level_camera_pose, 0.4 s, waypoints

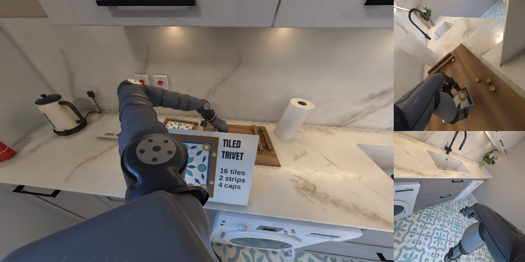R 521 321 -330, 0 100 0, 91 0 41, 96, tips 15 -12 123, 21 106 124, 4 106 125, -13 107 122, -28 104 102. L 127 546 518, 0 100 0, -99 0 15, 27, tips 15 -18 124, 16 -76 125, 6 -44 68, -10 -40 61, -21 -40 55. Base. Head 66 43. Camera 598, 0 68 73, 100 0 0
R630580167500600500591500541096t500500500i500500500m500500500r500500500l500500500 L532636380500600500401500515027t500500500i500500500m500500500r500500500l500500500 B500500500 E500500

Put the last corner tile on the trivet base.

L508634380500600500401500515012t501485497i501514497m500500496r500499496l500500497
